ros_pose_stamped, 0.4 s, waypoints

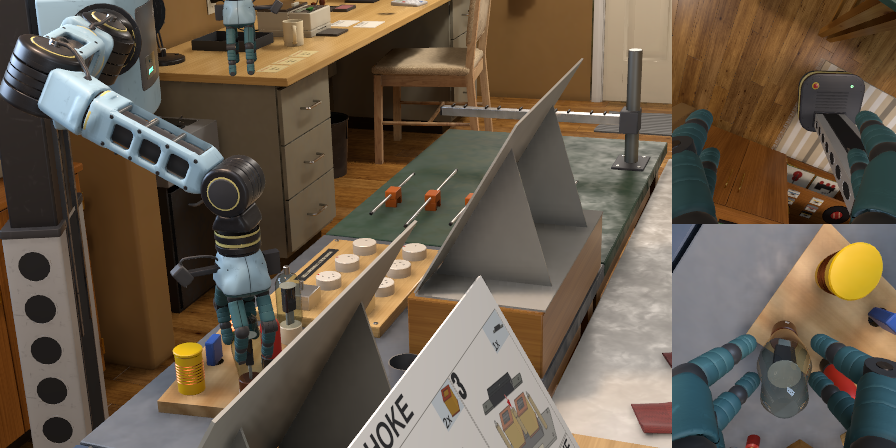R 315 -610 100, 0 0 -100, -34 94 0, 43, tips 19 -30 131, 19 29 131, -19 30 131, -19 -30 131. L 273 341 284, 0 0 -100, 1 -100 0, 112, tips 19 66 131, 19 -66 131, -19 -66 131, -19 66 131. Base. Camera 436 -1952 754, 1 94 -34, 100 -2 -5
right_pose: {position: {x: 0.3153, y: -0.6099, z: 0.1005}, orientation: {x: 0.172, y: -0.985, z: 0.001, w: 0.000}}
right_gripper: {position: 0.0431}
right_thumb: {thumb_x: 0.0186, thumb_y: -0.0299, thumb_z: 0.1312}
right_index: {index_x: 0.0186, index_y: 0.0295, index_z: 0.1309}
right_middle: {middle_x: -0.0186, middle_y: 0.0296, middle_z: 0.1309}
right_ring: {ring_x: -0.0186, ring_y: -0.0295, ring_z: 0.1310}
left_pose: {position: {x: 0.2735, y: 0.3411, z: 0.2842}, orientation: {x: 1.000, y: 0.005, z: -0.001, w: 0.001}}
left_gripper: {position: 0.1117}
left_thumb: {thumb_x: 0.0186, thumb_y: 0.0661, thumb_z: 0.1310}
left_index: {index_x: 0.0186, index_y: -0.0661, index_z: 0.1310}
left_middle: {middle_x: -0.0186, middle_y: -0.0661, middle_z: 0.1310}
left_ring: {ring_x: -0.0186, ring_y: 0.0661, ring_z: 0.1310}
base: {forward: 0.0000, left: 0.0000, turn_left: 0.000}

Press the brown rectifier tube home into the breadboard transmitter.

right_pose: {position: {x: 0.3156, y: -0.6100, z: 0.1007}, orientation: {x: 0.172, y: -0.985, z: 0.000, w: 0.000}}
right_gripper: {position: 0.0126}
right_thumb: {thumb_x: 0.0186, thumb_y: -0.0179, thumb_z: 0.1312}
right_index: {index_x: 0.0186, index_y: 0.0185, index_z: 0.1306}
right_middle: {middle_x: -0.0186, middle_y: 0.0176, middle_z: 0.1309}
right_ring: {ring_x: -0.0186, ring_y: -0.0175, ring_z: 0.1310}
left_pose: {position: {x: 0.2707, y: 0.3380, z: 0.2829}, orientation: {x: 1.000, y: -0.002, z: -0.002, w: -0.001}}
base: {forward: -0.0001, left: 0.0001, turn_left: 0.000}
